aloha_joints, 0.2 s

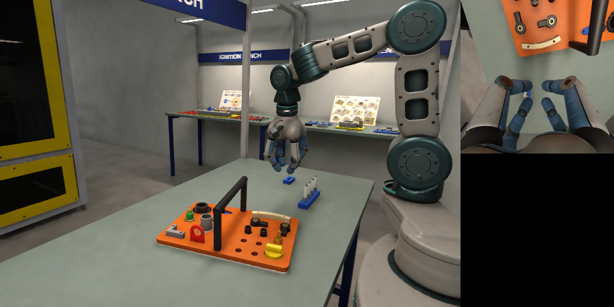R joints 68 -72 2 114 20 62 26, 440 -202 165, 2 -16 -99, 76 -64 12, 32, tips 0 -26 158, 25 0 158, 0 26 158, -26 0 158. Torso joints 591. Base. Camera 131 551 413, 55 -80 -26, -82 -57 1
[1.194, -1.258, 0.034, 1.987, 0.352, 1.090, 0.456, 0.20, 0.000, -0.026, 0.158, 0.025, 0.000, 0.158, 0.000, 0.026, 0.158, -0.026, 0.000, 0.158, 0.591, 0.000, 0.000, 0.000]

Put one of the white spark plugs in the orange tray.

[1.276, -1.197, 0.035, 2.033, 0.373, 1.019, 0.338, 0.20, 0.000, -0.026, 0.158, 0.026, 0.000, 0.158, 0.000, 0.025, 0.158, -0.026, 0.000, 0.158, 0.591, 0.000, 0.000, 0.000]
